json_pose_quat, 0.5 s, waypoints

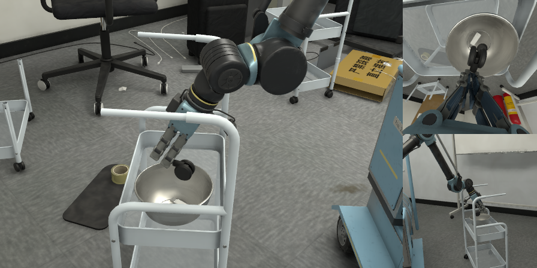R 76 783 485, 10 45 -89, -95 30 5, 6. Camera -665 706 1015, 84 0 -54, 2 -100 4
{"arm": {"position": [0.076, 0.783, 0.485], "rotation": [0.178, -0.571, 0.785, 0.159], "gripper": 0.006}}

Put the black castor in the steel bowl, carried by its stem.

{"arm": {"position": [0.047, 0.783, 0.483], "rotation": [0.174, -0.593, 0.766, 0.178], "gripper": 0.000}}
